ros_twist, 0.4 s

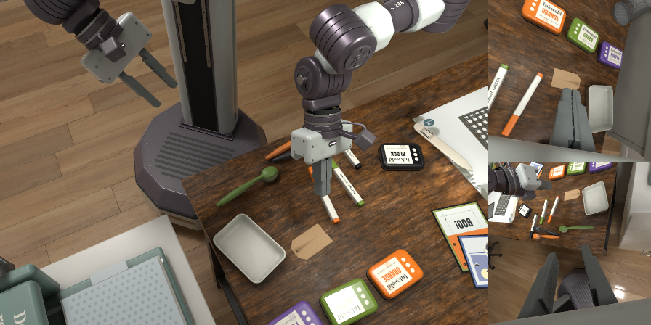R 391 160 1005, 2 66 -75, 91 -33 -26, 34. L 425 469 871, 52 25 -82, 74 -61 29, 0. Camera 806 439 1553, -51 -16 -85, -31 95 0

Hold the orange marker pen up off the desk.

right_twist: {linear: {x: -0.001, y: 0.000, z: 0.000}, angular: {x: 0.00, y: 0.00, z: 0.00}}
right_gripper: {position: 0.034}
left_twist: {linear: {x: -0.004, y: 0.006, z: -0.013}, angular: {x: 0.05, y: 0.04, z: -0.04}}
left_gripper: {position: 0.028}
